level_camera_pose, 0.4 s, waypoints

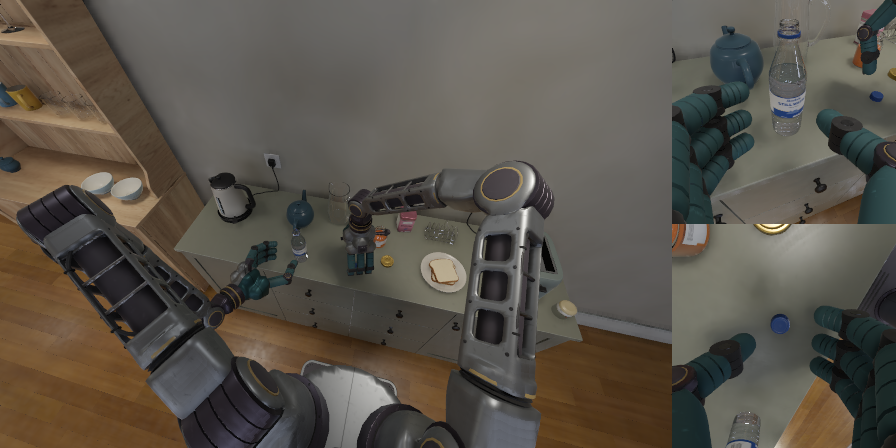R 90 988 581, 0 100 -3, 12 -3 -99, 71, tips 0 -51 232, 37 48 235, 0 48 235, -37 48 235. L -224 937 554, 51 33 79, 84 0 -54, 82, tips 0 56 232, 37 -54 235, 0 -54 234, -37 -54 234. Camera 1928, 0 79 62, 100 0 0
R523747395500600497512497401071t500500500i500500500m500500500r500500500 L444734388551533579584500446082t500500500i500500500m500500500r500500500

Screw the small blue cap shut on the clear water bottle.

R523748395500600497512497401064t500506500i500494500m500494500r500494500 L444735388551533579584500446082r500499500
